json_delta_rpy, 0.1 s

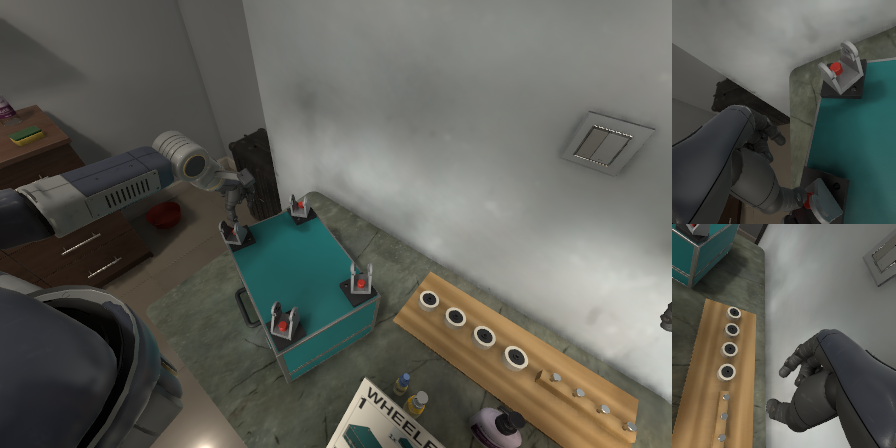R 431 -369 340, 0 0 -100, 71 70 0, 17, tips 15 25 125, 15 69 126, 6 43 75, -10 40 66, -22 39 60. L 502 425 236, -11 1 -99, -99 -8 10, 37, tips 15 -11 125, 15 -82 126, 6 -43 74, -10 -40 66, -21 -39 59. Base. Camera 107 29 747, 63 24 -74, 36 -93 0

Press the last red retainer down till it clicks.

{"right": {"grip": 0.18}, "left": {"position": {"x": 0.0, "y": 0.0, "z": -1.1}, "rotation": {"roll": 0.0, "pitch": 0.1, "yaw": 0.5}}}
